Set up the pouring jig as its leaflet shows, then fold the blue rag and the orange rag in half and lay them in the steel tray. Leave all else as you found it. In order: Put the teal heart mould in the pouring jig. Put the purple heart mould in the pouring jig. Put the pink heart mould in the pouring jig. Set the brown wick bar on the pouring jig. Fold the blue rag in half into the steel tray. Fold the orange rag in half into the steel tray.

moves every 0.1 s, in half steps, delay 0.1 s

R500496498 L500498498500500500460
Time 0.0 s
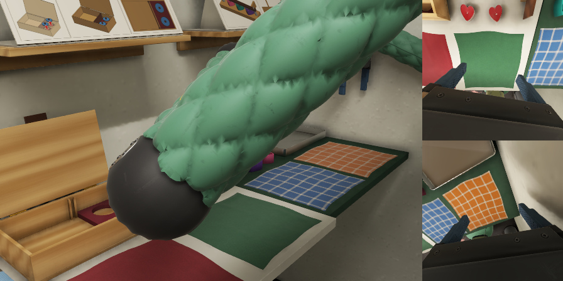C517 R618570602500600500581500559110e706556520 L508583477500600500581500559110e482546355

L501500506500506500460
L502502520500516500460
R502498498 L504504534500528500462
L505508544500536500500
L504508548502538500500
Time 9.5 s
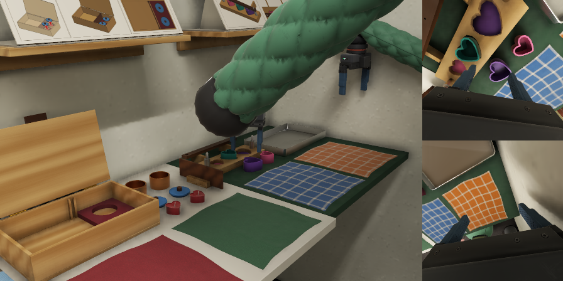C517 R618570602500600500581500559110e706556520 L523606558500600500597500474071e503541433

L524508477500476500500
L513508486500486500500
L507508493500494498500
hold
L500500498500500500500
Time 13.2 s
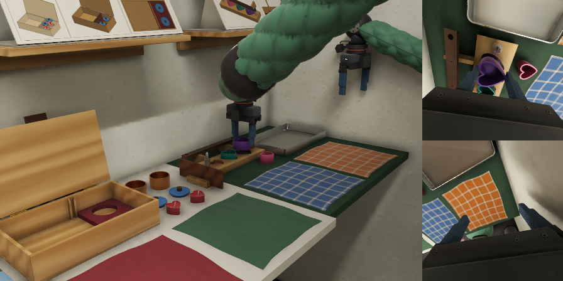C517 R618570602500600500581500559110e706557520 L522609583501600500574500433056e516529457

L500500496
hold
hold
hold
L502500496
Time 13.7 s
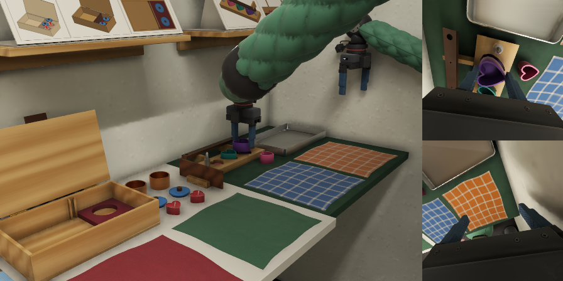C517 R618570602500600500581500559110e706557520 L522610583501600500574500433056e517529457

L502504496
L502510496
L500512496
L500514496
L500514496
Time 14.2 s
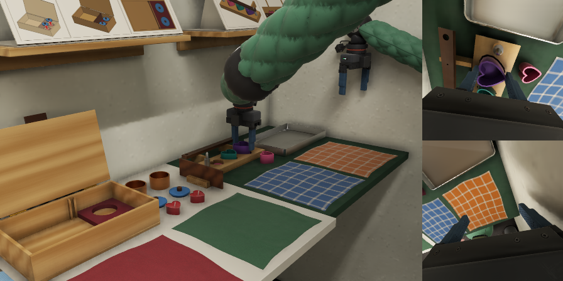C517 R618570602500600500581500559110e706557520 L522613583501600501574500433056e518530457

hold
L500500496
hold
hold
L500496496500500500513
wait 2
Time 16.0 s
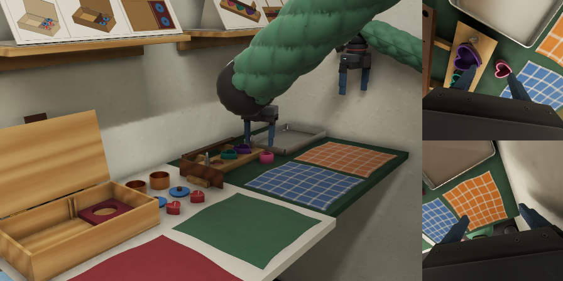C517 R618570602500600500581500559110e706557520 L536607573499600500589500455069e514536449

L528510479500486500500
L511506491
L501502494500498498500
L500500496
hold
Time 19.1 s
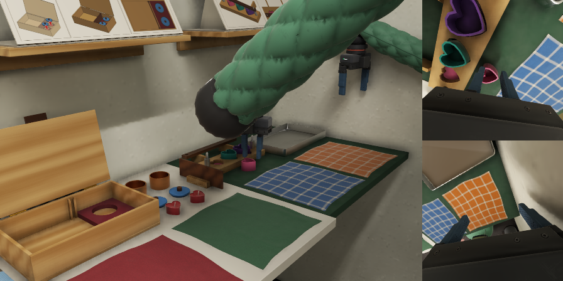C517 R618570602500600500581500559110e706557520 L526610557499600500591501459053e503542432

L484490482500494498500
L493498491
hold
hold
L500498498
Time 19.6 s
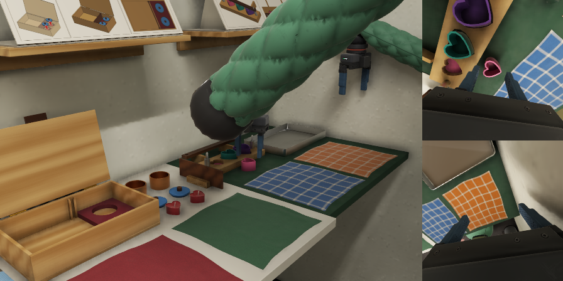C517 R618570602500600500581500559110e706556520 L524609555500600500592500461057e502542430

hold
L500500496500500500492
L500512496
L500524498500502500500
L500530498
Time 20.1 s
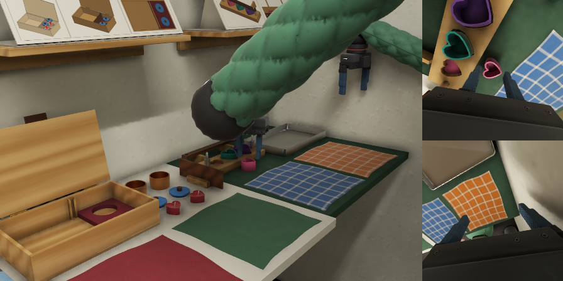C517 R618570602500600500581500559110e706556520 L524612555500600499592500461049e502542430

L500526498
L500516496
L500502496502500500486
hold
hold
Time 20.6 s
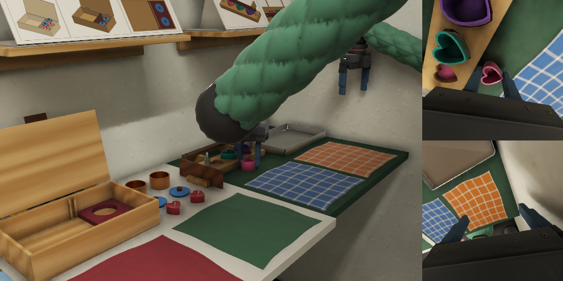C517 R618570602500600500581500559110e706556520 L524617555500600500592500460042e504544430

hold
hold
hold
L500474498
L496450498500502500500
L478438501500508500500
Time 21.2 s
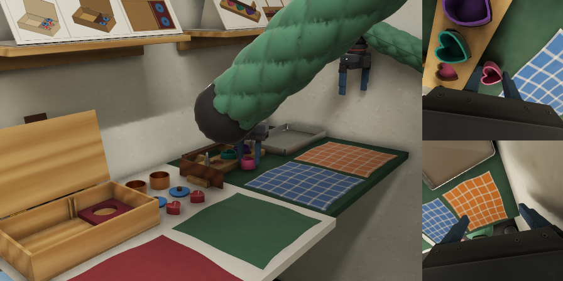C517 R618570602500600500581500559110e706556520 L524612555500600500592500460042e502543430

L456446503500516500500
L434464506500524500500
L419484510500530500500
L416498508500530500500
L422502507500528500504
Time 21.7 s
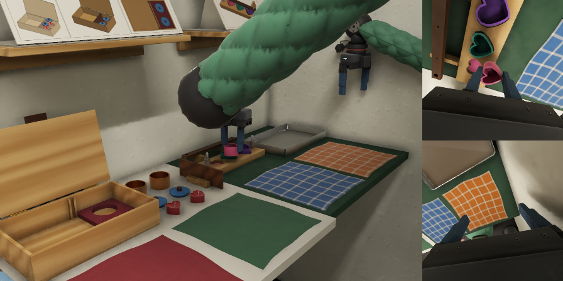C517 R618570602500600500581500559110e706556520 L509605557500600500582500443042e496536431

L446512504500520500500
L474522501502510500500
L492520499502504502500
L498510498
L502504496
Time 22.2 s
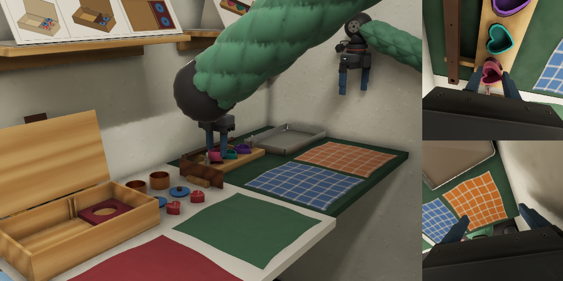C517 R618570602500600500581500559110e706556520 L500609558500600500575500433042e495534432

hold
hold
hold
L502500498
L504504498
L504510498
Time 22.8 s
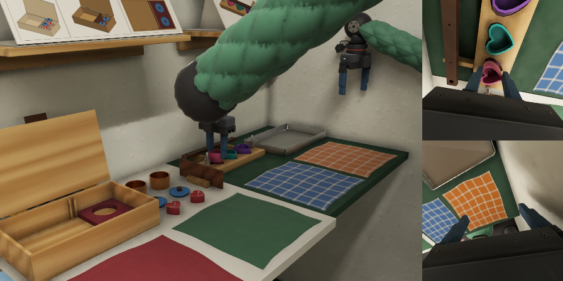C517 R618570602500600500581500559110e706556520 L500611558500600500575500433042e495534432

L502514498
L500516498
L500514496
L500508496
hold
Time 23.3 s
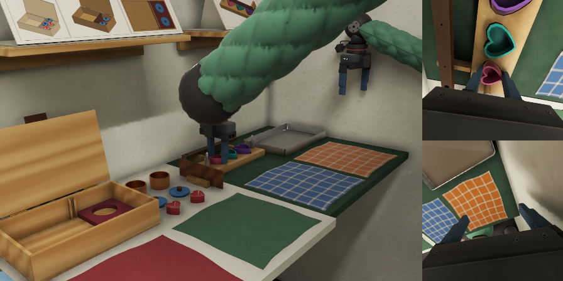C517 R618570602500600500581500559110e706556520 L500615558500600500575500433042e497535432

hold
L500498496500498500513
hold
hold
hold
L500480500e504486520
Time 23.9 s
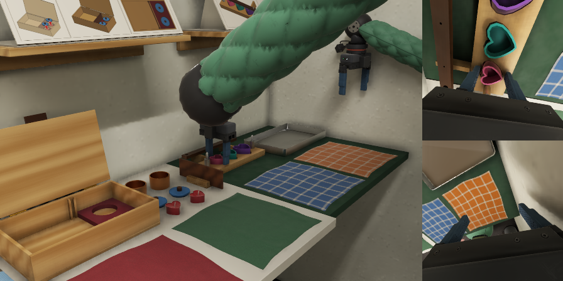C517 R618570602500600500581500559110e706556520 L500615558500600500575500434055e497536432

L498454502
L493444525
L487462564500502498500
L483482595
L482494601
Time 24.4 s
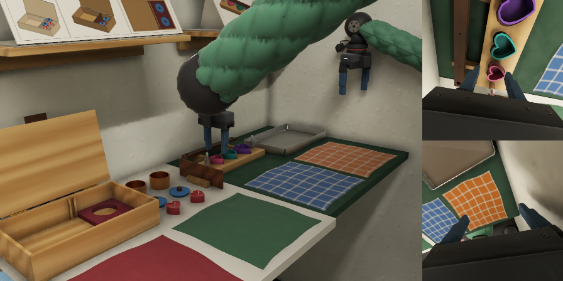C517 R618570601500600500581500559110e706556520 L498607567501600500574499433055e501528445

L484494586
L489490562
L492490535
L495494511
L498498496
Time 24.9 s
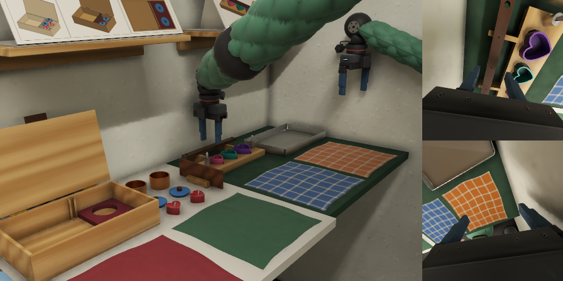C517 R618570602500600500581500559110e706556520 L495606585501600499575499433055e514519463

hold
hold
hold
hold
L504508498500500500481
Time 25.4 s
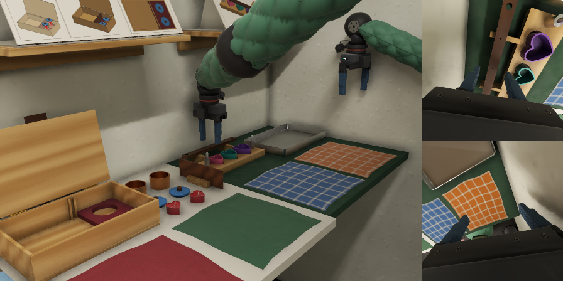C517 R618570602500600500581500559110e706556520 L495607585500600500574500433055e514519463

L504518500
L506524497
L503518494500500500491
L501510492
L501498492502500502487
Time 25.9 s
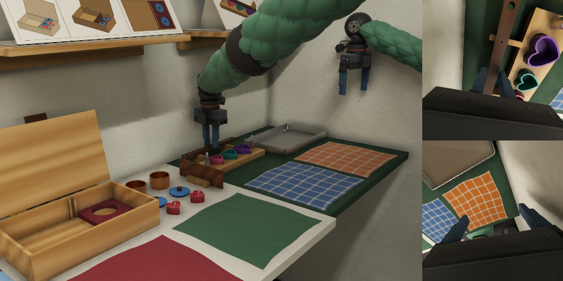C517 R618570602500600500581500559110e706556520 L495612586501600499574499433027e520518467

hold
L501494490500500500500
hold
hold
L503492494
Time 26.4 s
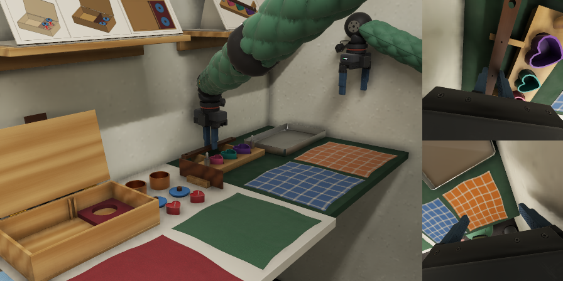C517 R618570602500600500581500559110e706556520 L495613586500600499574499433021e520518467

hold
hold
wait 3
L503492492
hold
hold
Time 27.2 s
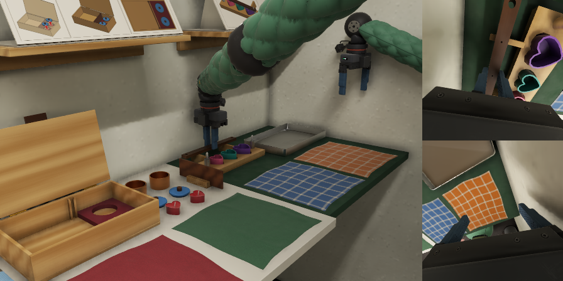C517 R618570602500600500581500559110e706556520 L495612586500600499574500433021e520518467

hold
L501464494
L503436492
L517430476e463498476
L541448457e459514460
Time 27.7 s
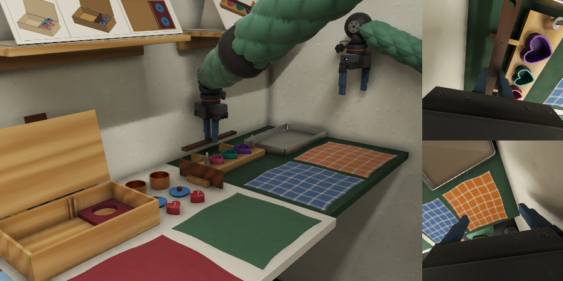C517 R618570602500600500581500559110e706556520 L496605586500600500574500433021e515519463

L556470443500502498500
L561486438
L558500445500502498500
L542504461
L524508477
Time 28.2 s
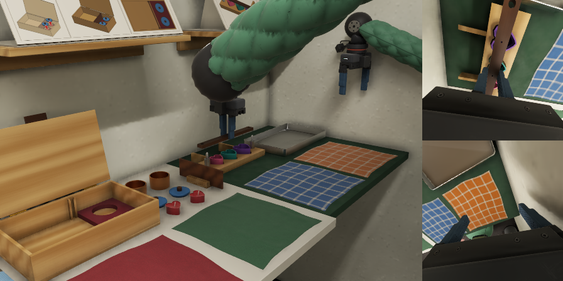C517 R618570602500600500581500559110e706557520 L511600572500600500573500432021e502529445

L507508489
L502504496
L500500496
hold
hold
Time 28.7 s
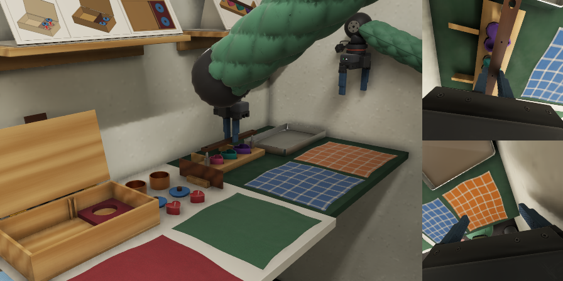C517 R618570602500600500581500559110e706557520 L511602571500600500573500432021e502530444

hold
L500498500
L498502500498498502500
L498508500
L500514498
L502516496
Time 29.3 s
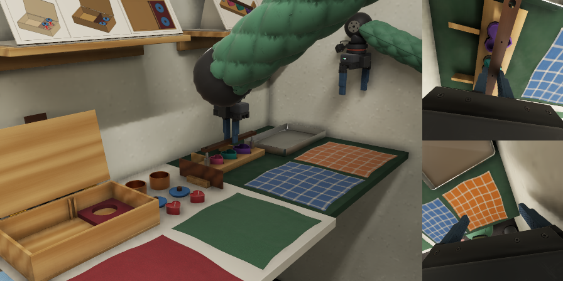C517 R618570602500600500581500559110e706557520 L511604571499600499574500433021e503530446

L500516496
L500514496
L500514496
L500508496
hold
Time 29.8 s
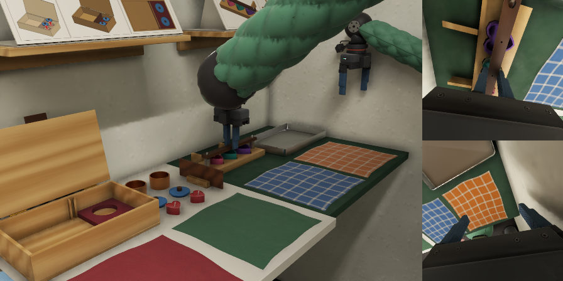C517 R618570602500600500581500559110e706557520 L511609571500600499574500433021e505531446

hold
R491502489503506506460e504498502 L500496496500500500513
R483510478508514513460e520498496 L500492496
R476518467508522517460e524504485 L503470492
R471522461508528517460e520510478 L508448483
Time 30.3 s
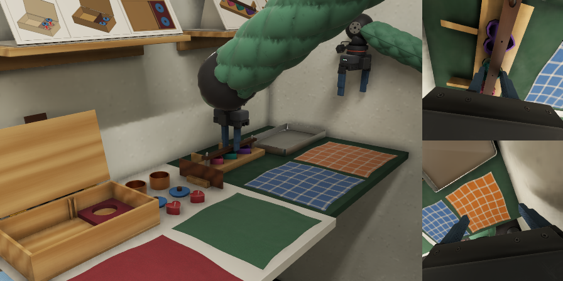C517 R616571600496600502583502555100e709557519 L511609571500600499574500433034e505531445

R466526454506530517460e502526466 L522458451502500502500
R466530452504530516472 L537484419504500504500e467524439
R464532448501532512500 L547504402504500504500e467534427
R464530448501534510500 L549506400504500504500
R466532450499534510500 L549508402504500504500
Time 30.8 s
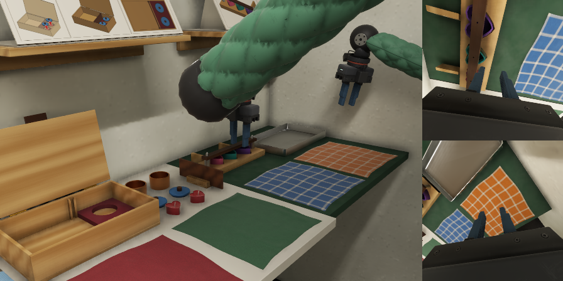C517 R607580587483598510595513528032e709567505 L520602554497600502574504433034e494537427

R466534450497534508500 L549506404505500505500
R466534450495534509500 L551508403
R466534448495534509500 L551508401502502504500
R466532448495534507500 L549506402504502504500
R465532446496534504500 L549506400504500504500
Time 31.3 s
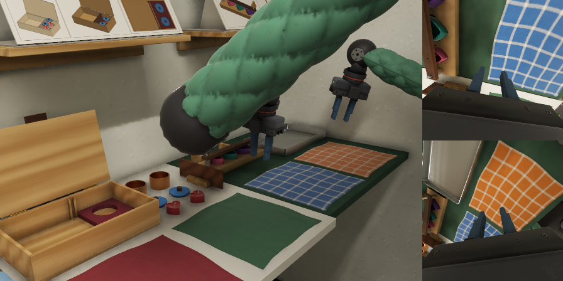C517 R598590574479597513598522497032e701577489 L533604529492599507573510433034e489544407

R465530446496536504500 L547508400502500504500e491516439
R465530444494536503500 L544510408502500504497e494512446
R465530446494536501500 L534518432502500504500e499512460
R468528447494536499500 L521524459
R467528445492536497500 L512520480
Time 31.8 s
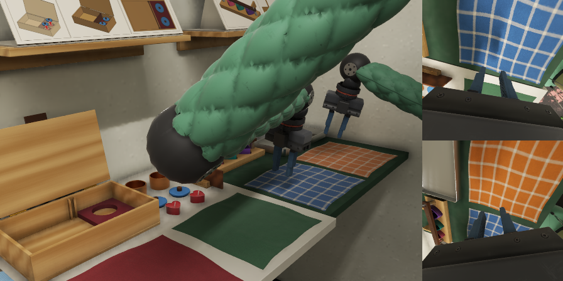C517 R589598560481597515591523465032e689584472 L543608508489599510573515433031e487548393

R470524447491534495500 L503508494500500500500
R470526447491534495500
R474528451492532497500
R479528462492524499500 L502498498
R487528475494516499500
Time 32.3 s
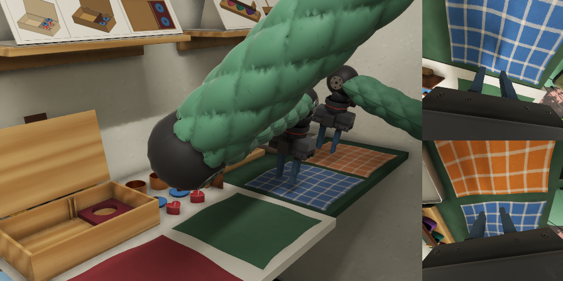C517 R581606547488599511576517437032e677587458 L544610506489599510573515433031e488548392

R497520488498508498500
R502512496
R502502500
R502498500
hold
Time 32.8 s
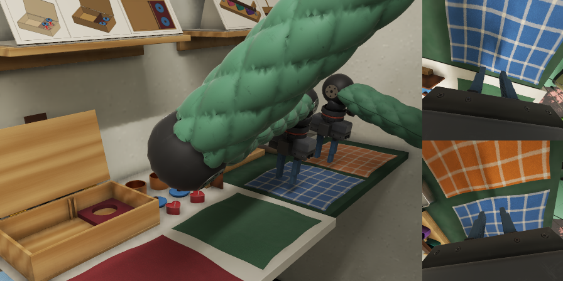C517 R580610545489599510573515433032e675588456 L544610506489599510573515433031e488548392

hold
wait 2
R504496500 L502498500
L504498502
R504496498
R502496498
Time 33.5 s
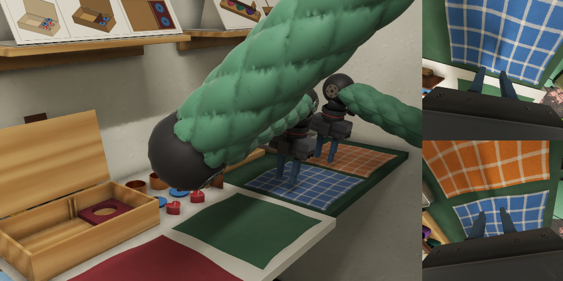C517 R580610545489599510573515433032e675588456 L544610507489599510573515433031e488549392

hold
hold
R502518498493500493500e488496521 L502516498493500493500
R502536498486500487500 L502534498488500485500
R502544500486500485500 L502542500486500484500
R500538500488500487500 L502536500488500487500
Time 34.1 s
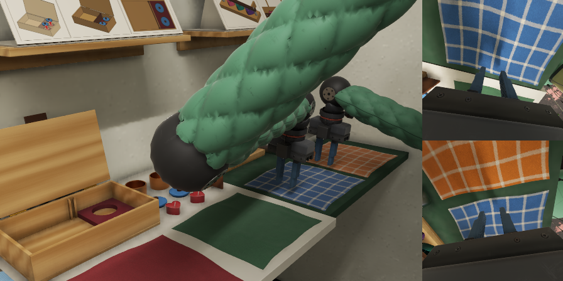C517 R580615545495600504574506433032e673587460 L544615506495600504574506433031e490550393

R502528498 L502526498
R502516498498500498490 L502516496498500498490
L504506498
R502502498500500500490 L504502498500500500490
R502502500500500500490 L502502498500500500490
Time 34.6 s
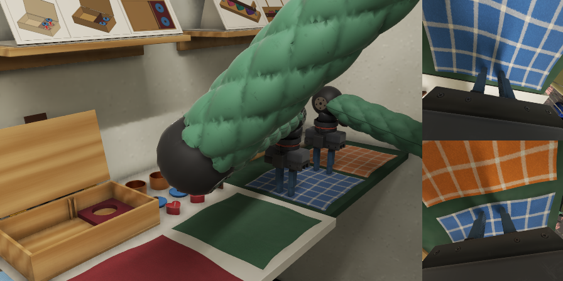C517 R580620545500600500574500432031e672587460 L544620507500600500574500433022e491551393

R500502500500500500490 L502502498500500500490
R500502500500500500490 L502502500500500500494
R502502500500498500494 L502502500500500500494
R502502500500500502494
hold
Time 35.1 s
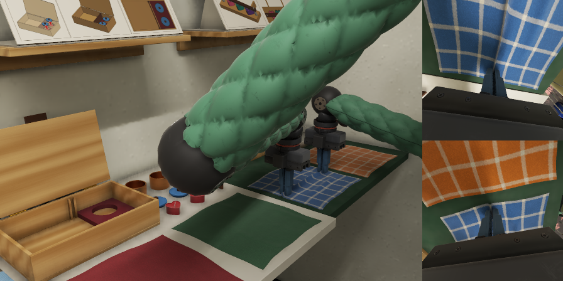C517 R580620545500600500574500433003e671587460 L544620507500600500574500433003e491551394

R502502498500500500500 L502502498500500500495
hold
hold
R504474500507500507500 L502474498507500507500
R504446500512500515500 L502444498514500515500
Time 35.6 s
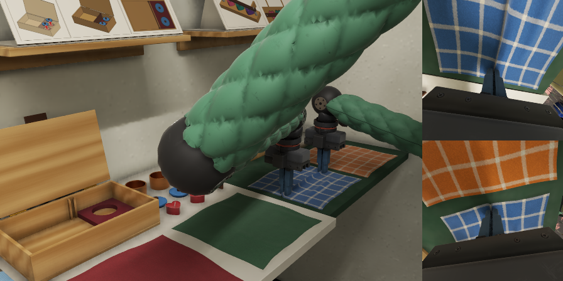C517 R580620545499600501574501433003e672587460 L544620506500600500574500433002e490551393

R504420500516500520495e521502491 L500418498518500520500
R504406498521500522500 L502406496521500522500
R504396500523500524500 L502396498521500524500
R504390504523500525500 L502390502523500525500
R510396517523500524500e516500502 L510396517521500526500
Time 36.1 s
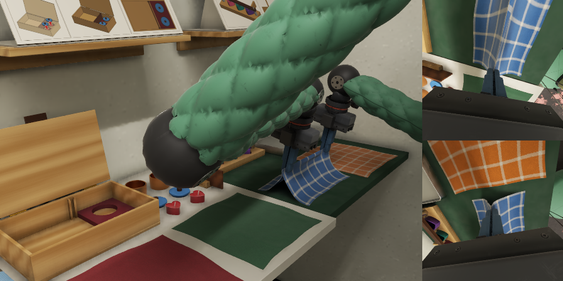C517 R580597545480597517571526435002e678588455 L544597506481597518571526435002e485545392

R519402538523500522500e518498518 L520404536521500524500
R536436566514500516500e519494538 L535436562514500516500
R546466587507500509500e518490552 L546464585507498509500
R552488599503500506500e517488560 L554486596503498506500
R554492598 L554492596
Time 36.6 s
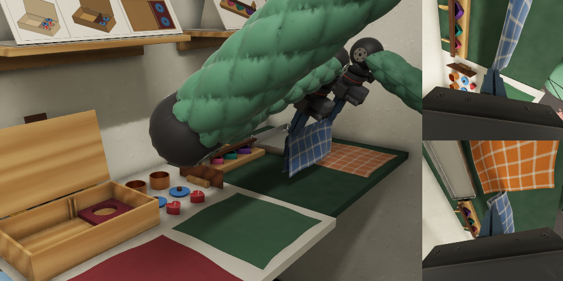C517 R587580560467590529566544440002e684586464 L552580521467590530567544440002e491544412

R554494596502500502500 L553494594502500502500e556496596
R551492595504500502500 L551492593e555490594
R551494593 L551494593502500502500
R551492595 L551494595
R548492597502500502500 L547496595502500502500
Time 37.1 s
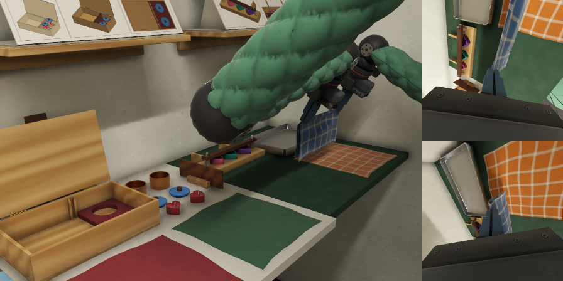C517 R601579586465589530566546440002e689582478 L566579547465589531566546441002e507542435

R544492602504500502500 L544496600
R530496601504500502500e498470571 L530496601504500502500
R514494603504500502500e487466576 L514494601504500502500
R483494597504500504500e465466577 L481494597504500504500
R456494592504500504500 L456498592504500504500
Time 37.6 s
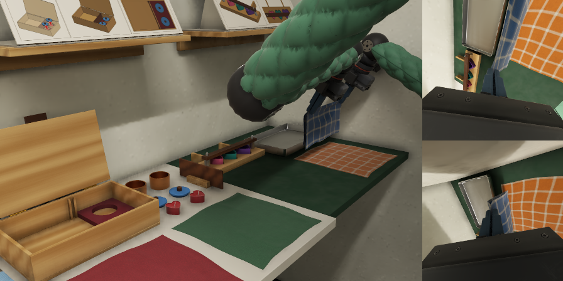C517 R608579614464588532565548442002e687575496 L574578574464588532565548442002e521536454

R433496582504500504500 L431500583504500504500
R424498571504502504500 L420502572504500504500
R421502566504502504500 L419504566e508464533
R427506561504500502500 L425508561504500502500
R430512556 L428514559
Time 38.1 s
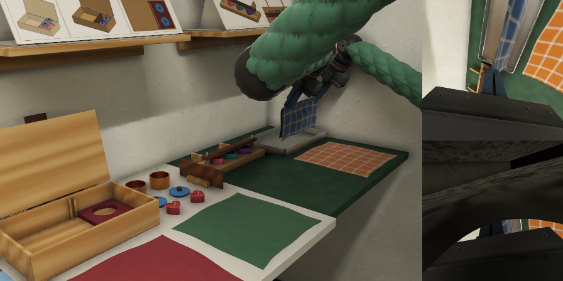C517 R591580635461586534564551443002e671567510 L556580595461586534564552443002e523528462

R432516556 L430518558
R432518556 L430520556
R436516554 L434520552
R445512543 L443516543
R457508529 L455512531
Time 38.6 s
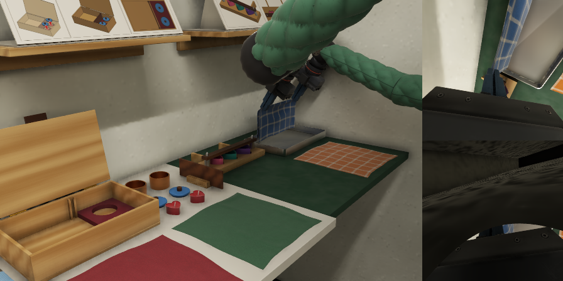C517 R574586650461586534564552443002e655556521 L539585611461585535564552443002e529522470

R477502513 L473504513
R492496501
hold
hold
hold
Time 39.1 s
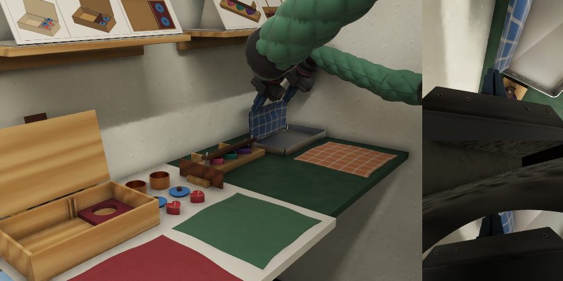C517 R569587653461585534564552443002e652554523 L535587614461585535564552444002e530521471

L498498498
R498498498
hold
hold
R500494496
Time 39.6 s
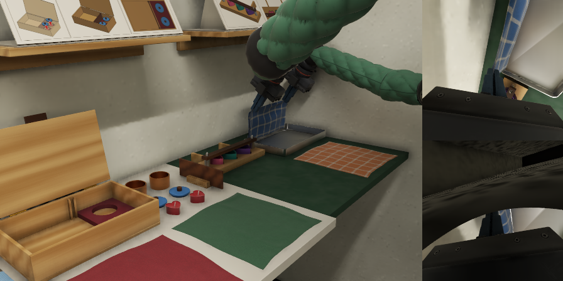C517 R569587654461585534564552443002e652554523 L534587614461585535564552443002e530520471

hold
hold
hold
hold
hold
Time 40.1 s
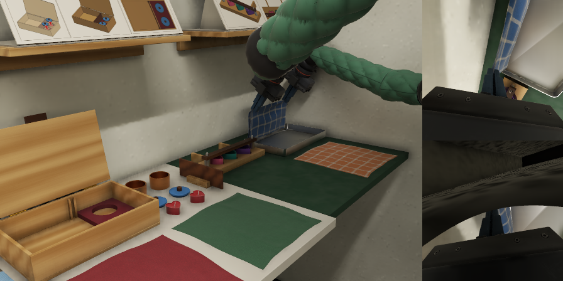C517 R569587653461585534564552443002e652554523 L534587614461585535564552443002e530520471

hold
hold
R501516494 L501516494
R507536491 L507536489
R518550482 L518548480
R527546473 L527546473498500500500e533512504
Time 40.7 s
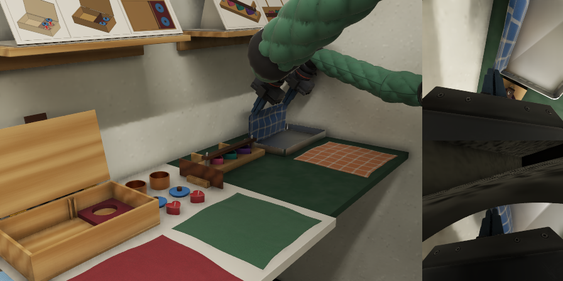C517 R570592652461585534564552443002e654556521 L535592613461585535564552443002e532523470

R532544466500500498500 L532544466498500498500
R536544464498500496500 L536542464
R536542466e523512489 L536544464498500496500
R536544466498500498500 L536544464
R536542466498500498500 L536540466498500498500
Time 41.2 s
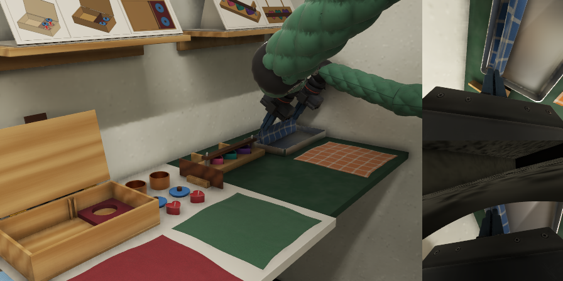C517 R579605644462587533565550443002e662564513 L544605605462587533565550442002e534530466

R534542466498500498500 L536544464498500498500
R536538466498500496500 L534538466498500496500
R533530468498500496500 L533532468498500496500
R529522470498500496500 L531522470498500496500
R525518473498500496500 L527516473498500496500
